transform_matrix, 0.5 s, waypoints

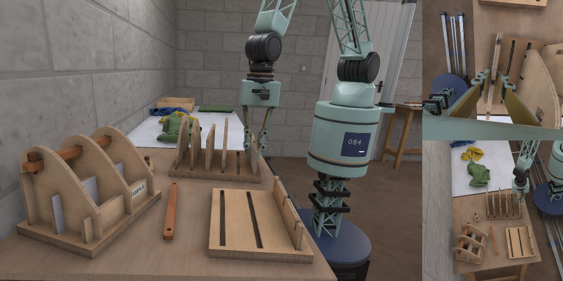R 421 -546 64, 0 0 -100, -13 -99 0, 21. Camera 1235 -729 338, -96 4 -28, 3 100 4
matrix: 0.991 -0.131 0.001 0.421 -0.131 -0.991 0.000 -0.546 0.001 0.000 -1.000 0.064; gripper: 0.021

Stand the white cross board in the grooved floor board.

matrix: 0.991 -0.131 0.001 0.421 -0.131 -0.991 0.000 -0.546 0.001 0.000 -1.000 0.065; gripper: 0.000
